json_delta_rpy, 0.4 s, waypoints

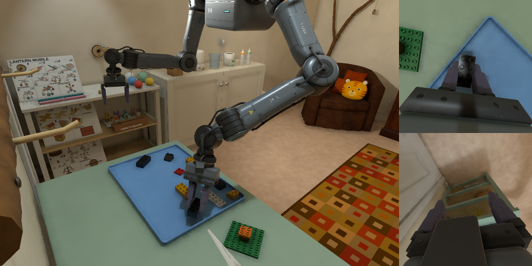R 497 -248 943, 5 5 -100, -100 2 -5, 94. L 407 456 827, 32 27 -91, 65 -76 0, 31. Base. Camera 670 964 1357, -42 -79 -45, -89 45 2

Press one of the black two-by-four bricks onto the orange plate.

{"right": {"position": {"x": -0.1, "y": 0.5, "z": -0.1}}, "left": {"position": {"x": -55.3, "y": 87.6, "z": 34.1}, "rotation": {"roll": 0.0, "pitch": 0.1, "yaw": -0.3}, "grip": 0.18}, "base": {"forward": 0.0, "left": 0.2, "turn_left": 0.0}}
